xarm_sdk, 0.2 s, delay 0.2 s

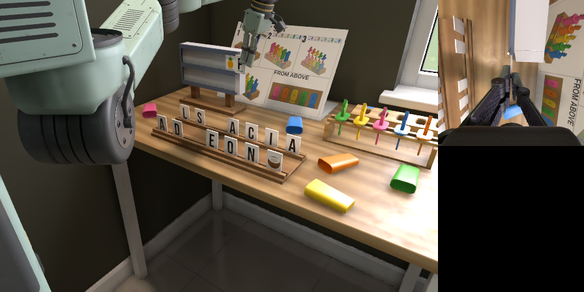R 822 295 194, -7 25 -97, 97 25 0, 2. Camera 123 -398 426, 56 68 -48, 76 -65 -2
arm.set_servo_cartesian([821.9, 294.9, 193.8, -179.8, -15.0, 104.4])
arm.set_gripper_position(13)

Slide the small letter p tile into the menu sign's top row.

arm.set_servo_cartesian([819.5, 305.1, 193.8, -179.8, -15.0, 104.4])
arm.set_gripper_position(0)
